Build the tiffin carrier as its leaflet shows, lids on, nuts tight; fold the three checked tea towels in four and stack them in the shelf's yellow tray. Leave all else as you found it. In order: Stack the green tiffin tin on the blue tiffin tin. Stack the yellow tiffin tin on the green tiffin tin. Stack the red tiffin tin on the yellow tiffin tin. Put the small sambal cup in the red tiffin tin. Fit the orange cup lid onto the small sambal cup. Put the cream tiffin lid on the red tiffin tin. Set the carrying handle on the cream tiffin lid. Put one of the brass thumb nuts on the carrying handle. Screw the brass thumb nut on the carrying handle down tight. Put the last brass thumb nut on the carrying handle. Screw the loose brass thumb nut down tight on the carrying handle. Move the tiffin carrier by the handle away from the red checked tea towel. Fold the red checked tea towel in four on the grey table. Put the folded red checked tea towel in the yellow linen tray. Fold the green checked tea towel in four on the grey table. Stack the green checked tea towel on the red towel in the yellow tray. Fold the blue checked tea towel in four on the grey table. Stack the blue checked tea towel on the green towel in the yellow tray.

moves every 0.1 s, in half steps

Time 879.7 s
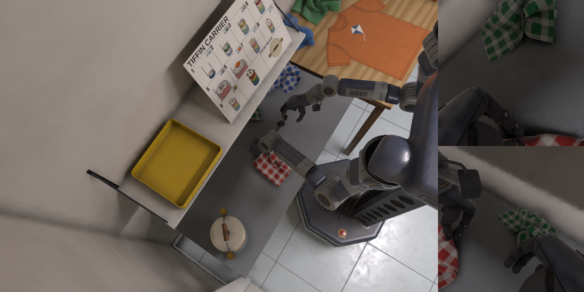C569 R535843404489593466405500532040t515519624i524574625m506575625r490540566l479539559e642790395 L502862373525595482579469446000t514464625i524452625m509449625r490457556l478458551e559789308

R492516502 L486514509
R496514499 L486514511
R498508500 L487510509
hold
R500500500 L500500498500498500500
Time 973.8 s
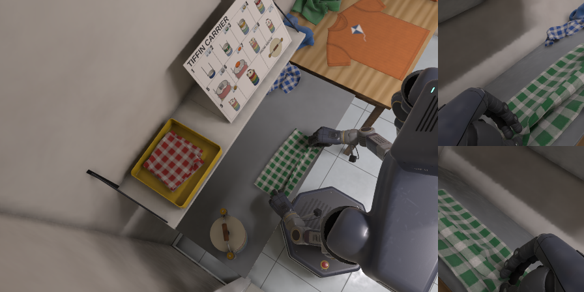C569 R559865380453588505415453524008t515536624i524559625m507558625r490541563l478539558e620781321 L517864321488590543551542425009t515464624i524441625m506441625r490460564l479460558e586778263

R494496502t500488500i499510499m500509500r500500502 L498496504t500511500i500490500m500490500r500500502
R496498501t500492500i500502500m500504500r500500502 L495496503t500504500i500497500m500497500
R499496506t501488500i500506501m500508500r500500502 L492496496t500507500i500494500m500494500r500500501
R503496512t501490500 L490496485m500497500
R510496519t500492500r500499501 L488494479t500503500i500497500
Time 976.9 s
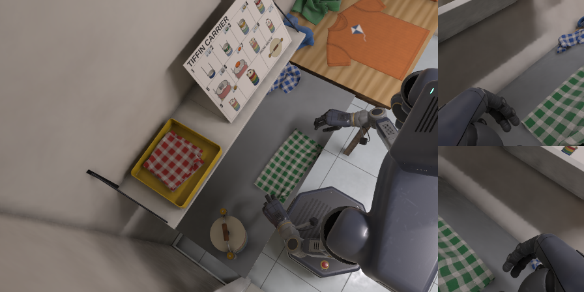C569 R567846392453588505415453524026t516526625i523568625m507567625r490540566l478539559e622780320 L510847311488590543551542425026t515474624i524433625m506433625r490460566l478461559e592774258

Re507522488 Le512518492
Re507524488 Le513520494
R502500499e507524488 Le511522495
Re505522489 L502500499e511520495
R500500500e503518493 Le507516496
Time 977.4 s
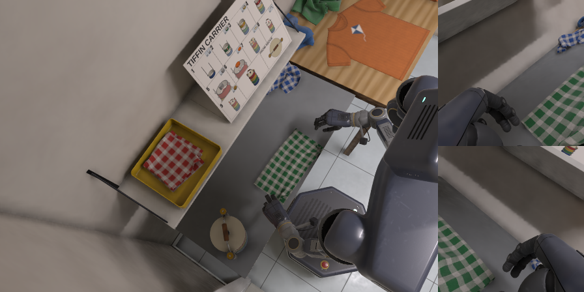C569 R567846392453588505415453524026t516526625i523568625m507567625r490540566l478539559e624787317 L510847311488590543551542425026t515474624i524433625m506433625r490460566l478461559e595780256

Re502510496
hold
hold
R488498503498504497500t499499500m500501500 L498500504500502500500
R473496510496506493500t499498500i500502500m500502500 L495500511497504499500t500501500i500499500m500499500
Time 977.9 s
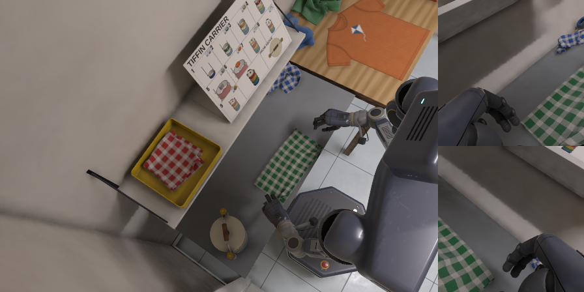C569 R565846392455589504415455526027t515526625i523568625m507568625r490540566l478539559e624788316 L510846311489590543550542424026t515474624i524433625m506433625r490460566l478461559e595781255

R458492516494508487500 L493498519496506498500
R442490521493512483500t500497500i500503500m500503500 L491494523496508498500t500502500i500498500m500498500
R428486526491514479500 L490494525493510497500i500499500
R419484530489516476500t500497500i500503500m500503500 L492496527493512497500t500502500i500499500m500498500
R416482532488518474500t500497500i500503500m500503500 L492496527493512497500i500499500
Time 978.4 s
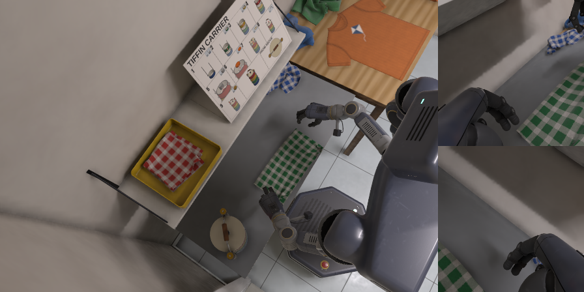C569 R547843399472596500412475540035t515522625i523572625m507572625r490540566l478539559e623792323 L508845318495592538544537418030t515476624i524431625m506430625r490460566l478461559e590785254

R416482532489520476500t500497500i500503500m500503500 L492494527493512497500t500502500
R424484526489522476500t500497500i500503500m500503500 L490494528495510496500i500499500m500499500
R434488517488524479500t500497500i500503500m500503500 L489494527495510496500i500498500m500499500
R450490504490528485500 L492494527493512497500t500501500
R466492489492532488500 L493494526493512497500t500502500i500498500m500498500
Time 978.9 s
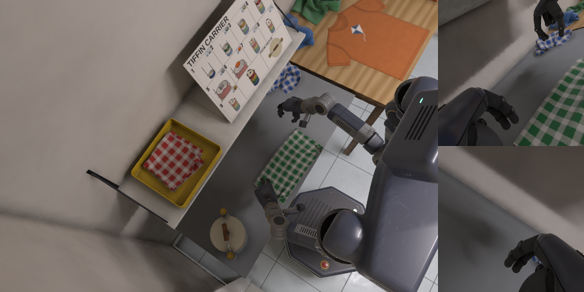C569 R530840404490599494420496560043t515518625i524576626m507576625r490540566l478539559e614798341 L505844326501595533535530411034t515477624i524428625m506429625r490460566l478461559e581790254

R487494473494534494500 L493494526495510496500
R502496463496534501500 L493494526496510498500i500499500m500498500
R512498456497534502500 L493494526494512499500
R518498455497534502500 L493494526493512497500t500502500i500499500m500499500
R518500455498534504500 L492494527493510497500
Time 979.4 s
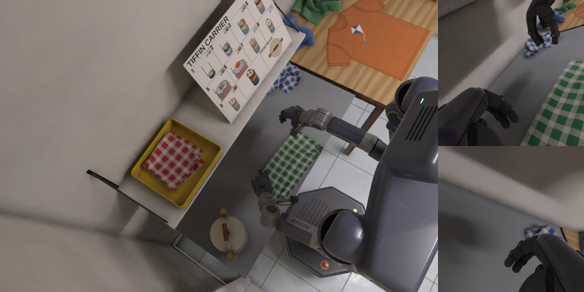C569 R531839393488599493444499583043t515518625i524576626m507576625r490540566l478539559e619797337 L503843333507596527527524407038t515480624i524427625m506427625r490460566l478461559e571795256

R517502453498534504500 L492494527495510496500i500498500m500499500
R517500453498534504500 L492494527495512496500m500499500
R517500453498534504500e516488470 L493494526493512497500t501502500i500498500m500498500
R518500455498532504500 L493494526493510497500
R518498455498532504500 L492494527496510498500
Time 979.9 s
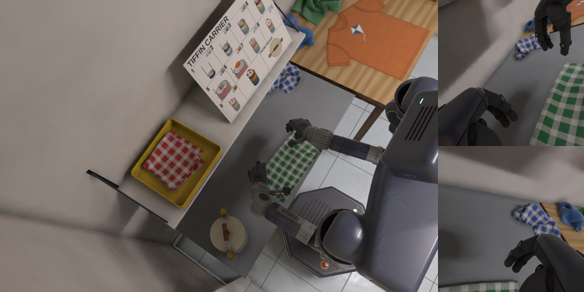C569 R535839381483598496472499596043t515518625i524576626m507576625r490540566l478539559e625794329 L501842340513597520517518403042t515482624i524425625m506425625r490460566l478461559e559799259

R516498458498528504500 L493494526496510498500m500499500
R512500468497524502500 L496494522494510499500i500499500
R511500476498518501500 L497496517496508498500
R508500483498512501500 L497498514497504499500
R505500489498506501500 L500498507499502498500
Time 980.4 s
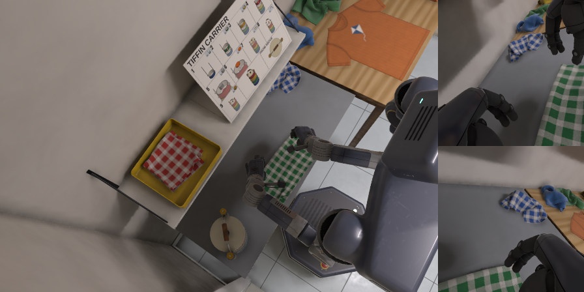C569 R537839374481598498490500599043t515518625i524576626m507576625r490540566l478539559e626792326 L500841346516598515511514402044t515482624i524424625m506424625r490460566l478461559e550800263

hold
hold
hold
hold
R500500500 L502500499
R502510499e500510500 L502510499e502510499
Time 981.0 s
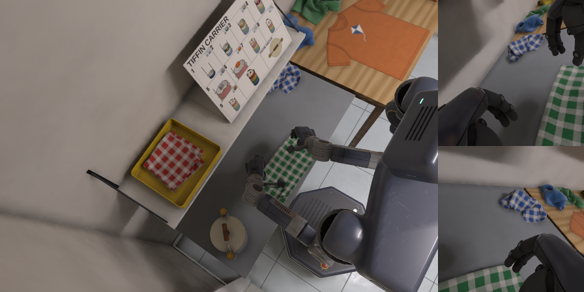C569 R537839374481598498490500599043t515518625i524576626m507576625r490540566l478539559e626792326 L500841346516597516511514402044t515482624i524424625m506424625r490460566l478461559e550800263

R502526499e500526500 L502526499e502526499
R502538499e500538500 L502538499e502538499
R502542499e500540500 L502542499e500542500
R502538499e500540500 L502538499e500540500
R502526499e500532500 L502524499e500534500
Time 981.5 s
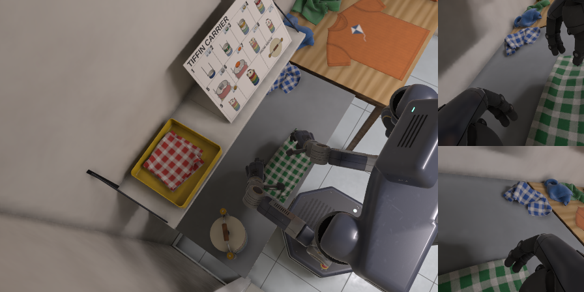C569 R537850374481598498490500599043t515518625i524576626m507576625r490540566l478539559e626801326 L500852345516597515511514402044t515482624i524424625m506424625r490460566l478461559e550809263

L502508499
hold
hold
hold
R506502491500502500500 L505500504498506501500
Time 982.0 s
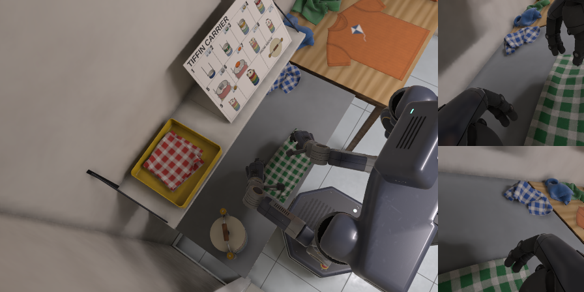C569 R537850373481598498490500600043t515518625i524576626m507576625r490540566l478539559e626803326 L500852345516597515510514401044t515482624i524424625m506424625r490460566l478461559e550811263

R509504484502504499500 L507502510498510501500
R513504480503506501500 L510502515499516498500
R513504480501506502500 L510500519499520498500
R513504480500506500500 L512502521497522499500
R513504480502506499500 L513502523497524499500
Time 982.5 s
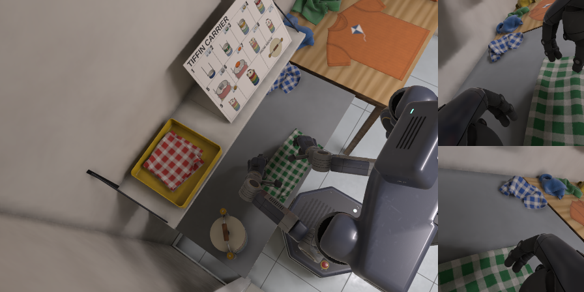C569 R540852368481598500495499600043t515518625i524576626m507576625r490540566l478539559e628802324 L502853350519598510493512401044t515482624i524424625m506424625r490460566l478461559e543811266

R513504480503506501500 L514502524499524498500
R514504478503506501500 L513502523499522498500
R513504477500506500500 L513502523497524499500
R513506477500506500500 L513502523497524499500
R513506480502506499500 L513502523499524498500
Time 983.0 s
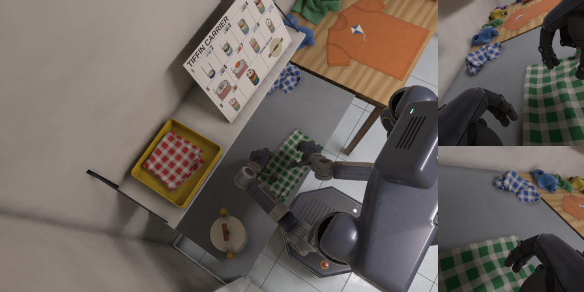C569 R543853362481598503501497600043t515518625i524576626m507576625r490540566l478539559e631800322 L505854357522598503470510405044t515482624i524424625m506424625r490460566l478461559e533810272

R512504478502506499500 L513502523499524498500
R509504477501508502500 L513502523497522499500
R509506477501508502500 L513502523497522499500
R506508477502508499500 L515504519499524498500
R502510477502508499500 L517504518499524498500
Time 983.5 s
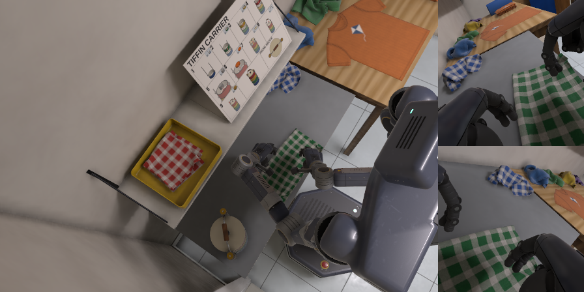C569 R545855356481598506509496600043t515518625i524576626m507576625r490540566l478539559e631799320 L509855362523597496450508414044t515482624i524424625m506424625r490460566l478461559e524807280

R497510478500508500500 L519506514498524501500
R496510479500508500500 L519506511499524503500
R496510479502506499500 L519506511498522501500
R496512479502506499500 L519506511498522501500
R496516483501506502500 L521508510498524501500
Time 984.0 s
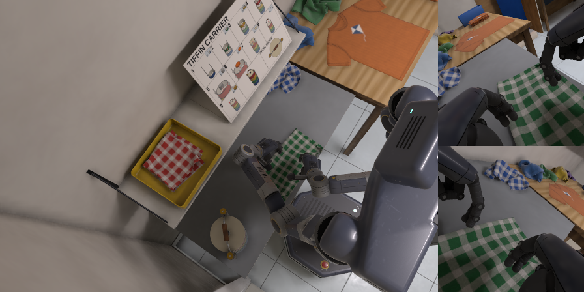C569 R543858351482598508515495599043t515518625i524576626m507576625r490540566l478539559e627800319 L514857366520597489432506427044t515482624i524424625m506424625r490460566l478461559e519803287

R497518488501506502500 L520508508498524501500
R497520492 L518512509499522503500
R499522496 L518518509499520503500
R501522497 L511524505500512500500
R502522499 L504530502500504500500
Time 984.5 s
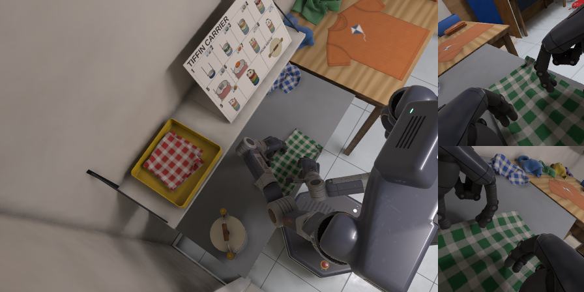C569 R542864350482598509517494598043t515518625i524576626m507576625r490540566l478539559e624801320 L517862368517597485420505440044t515482624i524424625m506424625r490460566l478461559e516799294

R502516499 L502528499500502500500
R502512499 L502522499
R502508499 L502516499
R502508499 L502512499
hold
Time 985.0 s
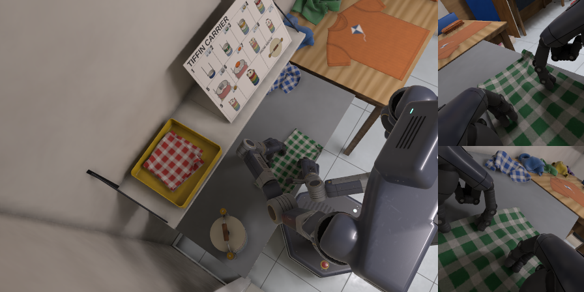C569 R542867349482598509517495598043t515518625i524576626m507576625r490540566l478539559e624801320 L517867368517597485420505440044t516482624i524424625m506424625r490460566l478461559e516798297

Rt500499500 Lt499501500
hold
Lt499501501
Rt500504500i500495500m500496500 Lt499497501i500505500m500504500
Rt500505500m500495500 Lt499496500m500505500
Ri500495500m500495500 Lt499495500i500505500
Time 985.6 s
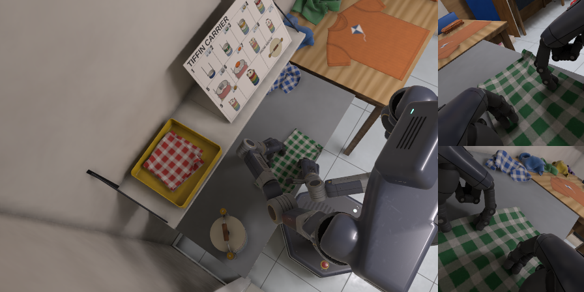C569 R542867349482598508517495598036t515521624i523572626m507572625r490540566l478539559e624801320 L517867368517597485420505440038t516481625i524428625m506428625r490460566l478461559e516798297

Rt500504500i500494500m500495500 Lt499495500i500505500m500505500
Rt500504500m500495500 L503504498t499495500i500505500m500505500
Ri500494500m500495500 Lt499495500i500505500m500505500
Rt499504500i500494500m500495500 Lt499495500i500506500m500505500
Rt499504500i500494500m500495500 Lt499495500i500505500m500505500
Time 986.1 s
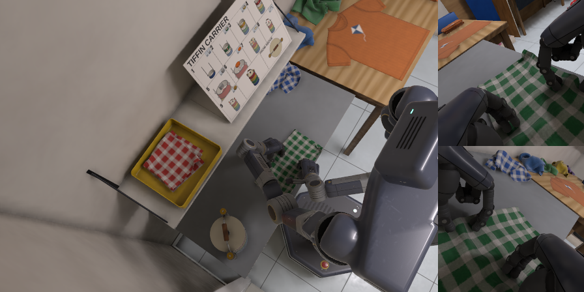C569 R542867349482598508517495598024t516525624i524563626m507566625r490540566l478539559e624801320 L517867368517597485420505440025t516475625i524436626m506434625r490460566l478461559e516798297

Rt499504500i500494500m500495500 Lt499495500i500506500m500505500
Rt499505500i500494500m500494500 Lt499494500i500506500m500505500
Rt499505500i500494500m500494500 Lt499494500i500506500m500505500
R502504499t499505500i500494500m499494500 Lt499494500i500506500m500506500
Rt500505500i500493500m499494500 Lt499494500i499506500m500506500
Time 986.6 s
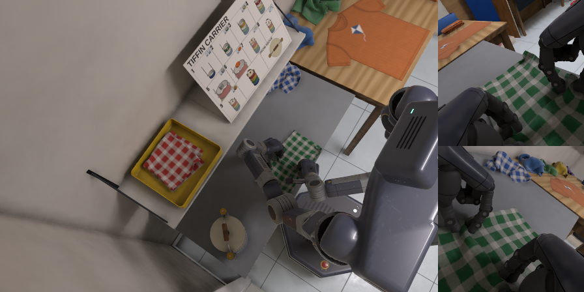C569 R542867350482598509517494598011t515532625i524555626m507560626r490540566l478539559e624801320 L518867368517597485420505441011t516468625i524444626m507441626r490460566l478461559e516798297

Rt500505500i500493499m499494499 Lt499494499i499507499m500506499
Rt500505500i500492498m500498499 Lt499493499i500507499m500506499
Rt500506499 Lt499493500i500506499m499506500
Rt500507500 Lt499494500i500505499m499506500
Lt499493499m499500499
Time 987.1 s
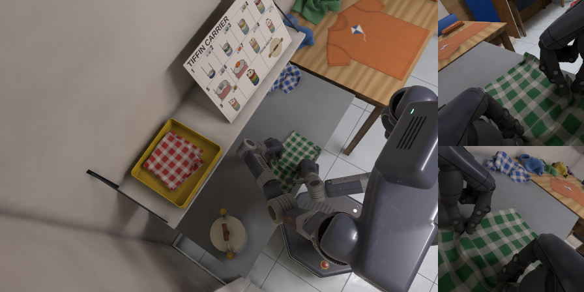C569 R542867350481598509517494598003t516536625i525550626m507558625r490540566l478539559e624801320 L518867368517597485420505441001t516463626i525449626m506446626r490460566l478461559e516798297

R503504498t499504499i498498499 Lt499490499m500499499
Rt500511496i497493497m499494498r500500499 Lt500488496i497506498m500506498r500500499
Rt501519493i496489496m499490497r500500497l501501498 Lt501481492i496510496m499510496r500500497l501499498
Rt502524490i495486494m499488495l501501497 Lt502473488i494515494m499515494
Rr500500497 Lr500500497l501499497
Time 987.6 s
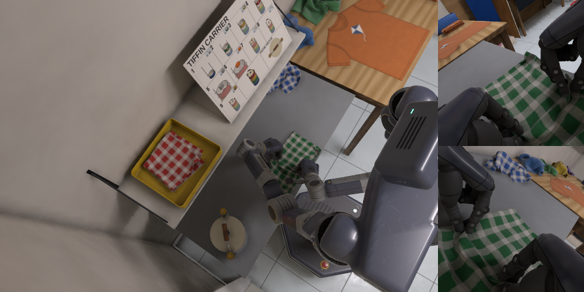C569 R542867350481598509517494598000t515537625i525551626m506554625r490540563l479540557e624801320 L518867368517597485420505440000t515461625i522448626m508449624r490460563l479460557e516798297

Rr500500497l501500498 Lr500500497
Rr500500497l500500498 Li498516493r500500497l500500498
Rr500500497l500500498 L499506498r500500497l500500498
R503506498r500500497l500500498 Lr500500497l500500498
Rl500501498 L501508497l500499498
Rr500501497l500501498 Lr500499498l500499498
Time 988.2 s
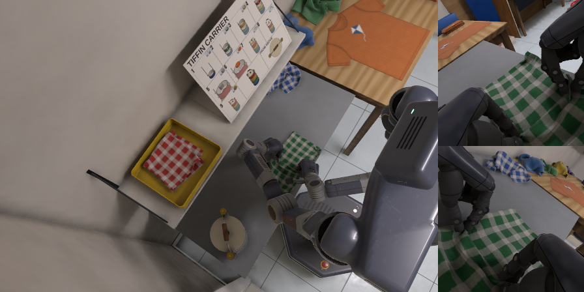C569 R542867350481598509517494598000t515538625i524551626m506554624r490540558l479540553e623801320 L518867368517597485420505440000t515463626i518448626m508450625r490460558l478459553e516798297

Rl500501498 Lr500499498l500499498
Ll500499498
Rr499501499l500501499 Lr499499499
R503508498
Rr499502499 L501510497r499499499
Lr500498499
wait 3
R504496499499496498500 L499498496500496500500
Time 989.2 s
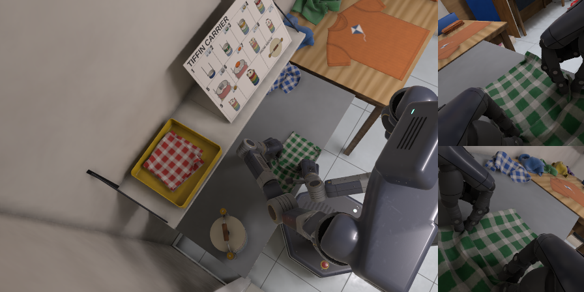C569 R542867349481598509517494598000t515538625i524551626m506554624r490543556l478542551e623801320 L518867368517597485420505440000t515463626i518448626m508450625r490457556l478458551e516798297

R507484500499494498500 L500484493500492500500
R508472502500492500500 L500472493500490500500
R508464502500490500500 L502464492500490500500
R508462502502488499500 L502462492500490500500
R508464502502490499500 L501464494500490500500
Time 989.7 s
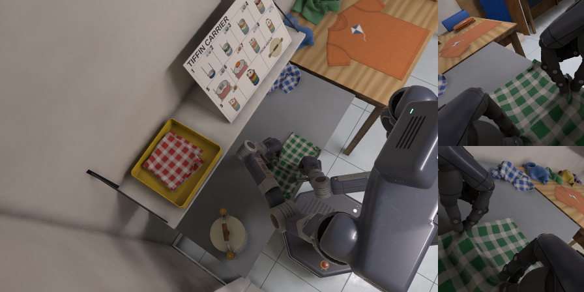C569 R544859350482598507508494600000t515538625i524551626m506554624r490543556l478542551e629800321 L518859366518597487426505433000t515463626i517449626m508450625r490457556l478458551e518802290

R506468501500492500500 L501468494500492500500
R504474502500492500500 L501474494500492500500
R504484502 L501484497
hold
R502500499
hold
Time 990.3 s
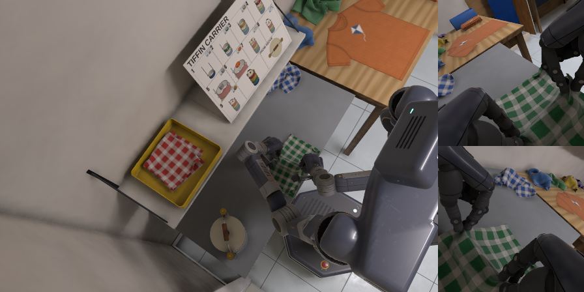C569 R544854351481598506504494600000t515538625i524551626m506554624r490543556l478542551e632799320 L518854366519597488429505430000t515463626i517449626m508450625r490457556l478458551e520803287

hold
hold
R503494501500496500500 L502492496500496500500
R504486502500492500500 L500484493500490500500
R507480503500488500500 L501478490500486500500
R508476504500484500500 L501474487500482500500
